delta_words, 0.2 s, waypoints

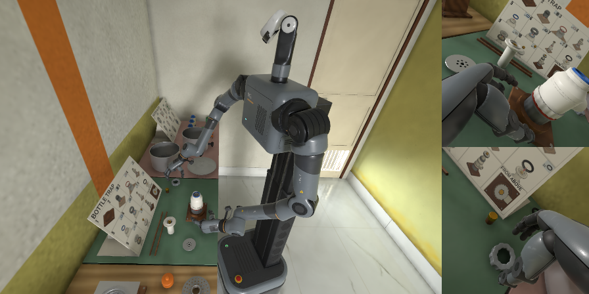R -262 876 980, 0 100 1, -95 1 -30, 74, tips 17 2 124, 28 92 125, 6 92 125, -13 40 67. L -68 889 688, -43 38 82, 86 -11 50, 58, tips 17 5 123, 28 -97 125, 6 -44 75, -13 -40 67. Base. Camera 930, 2 54 84, 100 -4 0

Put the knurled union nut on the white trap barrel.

R down 16 near 2 tipaway 0t500500500i500500500m500500500r500500500 L left 13 away 23 tipaway 0 close 1t499500500i501500499m500500499r500500501 B500500500
